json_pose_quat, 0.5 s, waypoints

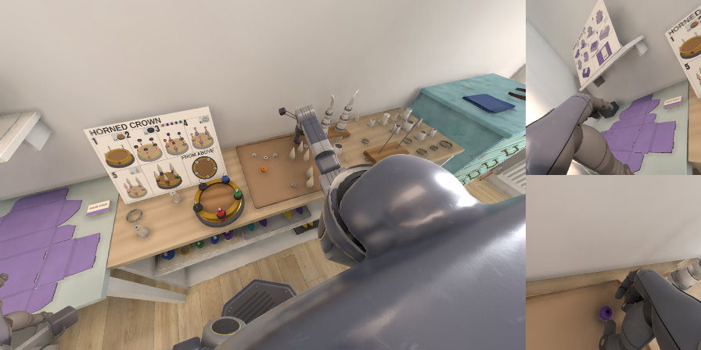R 555 -614 47, 10 5 -99, 45 -89 0, 21, tips 16 22 106, 17 72 107, 7 43 74, -10 40 66, -21 39 60. L 400 329 202, 54 17 -83, -79 -24 -57, 96, tips 15 12 123, 21 -106 124, 4 -106 125, -13 -107 122, -28 -104 102. Base. Head -37 52. Camera 93 -47 634, 50 -37 -79, -60 -80 0
{"right": {"position": [0.555, -0.614, 0.047], "rotation": [0.015, -0.971, -0.232, -0.055], "gripper": 0.021, "thumb": [0.016, 0.022, 0.106], "index": [0.017, 0.072, 0.107], "middle": [0.007, 0.043, 0.074], "ring": [-0.010, 0.040, 0.066], "little": [-0.021, 0.039, 0.060]}, "left": {"position": [0.400, 0.329, 0.202], "rotation": [0.239, -0.768, 0.568, -0.175], "gripper": 0.096, "thumb": [0.015, 0.012, 0.123], "index": [0.021, -0.106, 0.124], "middle": [0.004, -0.106, 0.125], "ring": [-0.013, -0.107, 0.122], "little": [-0.028, -0.104, 0.102]}, "base": [0.000, 0.000, 0.000], "head": [-0.642, 0.901]}

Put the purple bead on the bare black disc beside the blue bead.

{"right": {"position": [0.555, -0.622, 0.033], "rotation": [0.012, -0.971, -0.231, -0.056], "index": [0.016, 0.072, 0.107], "little": [-0.021, 0.039, 0.059]}}
